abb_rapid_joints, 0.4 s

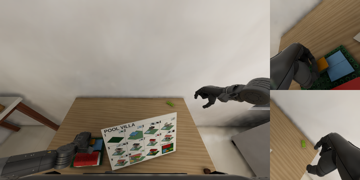R joints 9 107 -22 126 81 -35 25, 370 -370 311, 0 0 -100, 97 26 0, 32, tips 15 15 125, 15 79 126, 6 44 75, -10 40 66, -22 39 59. L joints 13 76 -79 125 -17 -53 102, 233 312 33, 0 0 -100, -100 -8 0, 0, tips 17 -40 105, 20 -50 106, 6 -43 72, -10 -40 64, -21 -39 57. Torso joints 376. Base. Head 0 47. Camera 71 0 728, 68 0 -73, 0 -100 0
T_ROB_R: MoveAbsJ [8.7,106.7,-21.8,125.8,80.6,-35.0,25.4], vmax, fine, tool0;
T_ROB_R: g_MoveTo 31.6;
T_ROB_R: Set_thumb [14.7,14.7,124.7];
T_ROB_R: Set_index [15.1,79.1,125.6];
T_ROB_R: Set_middle [6.1,43.6,74.5];
T_ROB_R: Set_ring [-9.5,40.4,65.7];
T_ROB_R: Set_little [-21.7,38.9,59.1];
T_ROB_L: MoveAbsJ [12.8,75.6,-79.3,125.2,-17.3,-52.8,102.3], vmax, fine, tool0;
T_ROB_L: g_MoveTo 0.0;
T_ROB_L: Set_thumb [17.4,-40.0,104.9];
T_ROB_L: Set_index [19.6,-50.1,106.1];
T_ROB_L: Set_middle [6.4,-43.2,71.8];
T_ROB_L: Set_ring [-10.0,-39.9,63.7];
T_ROB_L: Set_little [-21.3,-39.1,57.3];
Set_torso [376.1];
Set_base [0.0,0.0,0.0];
Set_head [0.0,47.0];

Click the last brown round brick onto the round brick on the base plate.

T_ROB_R: MoveAbsJ [8.8,106.8,-22.0,125.9,80.6,-34.9,25.6], vmax, fine, tool0;
T_ROB_R: g_MoveTo 31.5;
T_ROB_R: Set_thumb [14.9,14.8,124.7];
T_ROB_R: Set_index [15.3,78.6,125.6];
T_ROB_R: Set_middle [6.1,43.5,74.1];
T_ROB_R: Set_ring [-9.6,40.5,65.7];
T_ROB_R: Set_little [-21.4,39.0,58.4];
T_ROB_L: MoveAbsJ [14.1,80.9,-77.6,132.7,-13.0,-54.8,99.7], vmax, fine, tool0;
T_ROB_L: g_MoveTo 0.5;
T_ROB_L: Set_thumb [21.5,-61.2,91.0];
T_ROB_L: Set_index [23.6,-32.1,92.1];
T_ROB_L: Set_middle [6.4,-43.3,67.2];
T_ROB_L: Set_ring [-9.9,-39.9,59.0];
T_ROB_L: Set_little [-20.5,-39.6,54.5];
Set_base [-0.1,0.0,0.0];
